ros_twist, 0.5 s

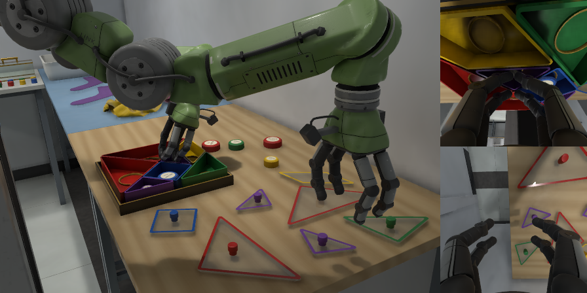R 411 -454 135, 0 0 -100, 0 100 0, 64, tips 18 -40 147, 18 40 147, -18 40 147, -18 -40 147. L 301 61 55, -43 4 -90, -10 -99 0, 0, tips 18 8 146, 18 -8 145, -18 -10 146, -18 9 146. Base. Camera 2 -852 444, 41 84 -36, 89 -45 -5

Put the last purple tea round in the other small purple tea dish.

right_twist: {linear: {x: 0.000, y: 0.000, z: 0.000}, angular: {x: 0.00, y: 0.00, z: 0.00}}
right_gripper: {position: 0.065}
right_thumb: {thumb_x: 0.000, thumb_y: 0.000, thumb_z: 0.000}
right_index: {index_x: 0.000, index_y: 0.000, index_z: 0.000}
right_middle: {middle_x: 0.000, middle_y: 0.000, middle_z: 0.000}
right_ring: {ring_x: 0.000, ring_y: 0.000, ring_z: 0.000}
left_twist: {linear: {x: -0.001, y: 0.001, z: 0.038}, angular: {x: 0.00, y: 0.00, z: 0.00}}
left_gripper: {position: 0.010}
left_thumb: {thumb_x: 0.000, thumb_y: 0.003, thumb_z: 0.001}
left_index: {index_x: 0.000, index_y: -0.004, index_z: 0.004}
left_middle: {middle_x: 0.000, middle_y: 0.000, middle_z: 0.000}
left_ring: {ring_x: 0.000, ring_y: 0.000, ring_z: 0.000}
cmd_vel: {linear: {x: 0.000, y: 0.000}, angular: {z: 0.000}}
